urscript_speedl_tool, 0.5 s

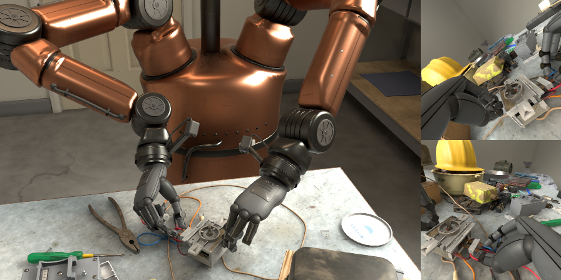R -58 498 545, 57 71 -42, -57 -2 -82, 3, tips 13 28 103, 14 49 104, 5 37 61, -8 34 54. L 30 479 492, -34 92 -20, 46 35 81, 0, tips 13 -34 104, 19 -41 105, 6 -41 105, -8 -35 50. Camera 519, 0 51 86, 100 0 0

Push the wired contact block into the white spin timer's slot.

speedl(in_tool([0.000, 0.000, 0.000, 0.00, 0.00, 0.00]), a=5) # right
rq_move(223) # right
set_thumb([-0.003, -0.012, 0.006]) # right
set_index([-0.003, 0.018, 0.005]) # right
set_middle([0.000, -0.002, 0.002]) # right
set_ring([0.002, 0.000, 0.000]) # right
speedl(in_tool([0.000, 0.000, 0.000, 0.00, 0.00, 0.00]), a=5) # left
rq_move(255) # left
set_thumb([0.000, 0.000, 0.000]) # left
set_index([0.000, 0.000, 0.000]) # left
set_middle([0.000, 0.000, 0.000]) # left
set_ring([0.000, 0.000, 0.000]) # left
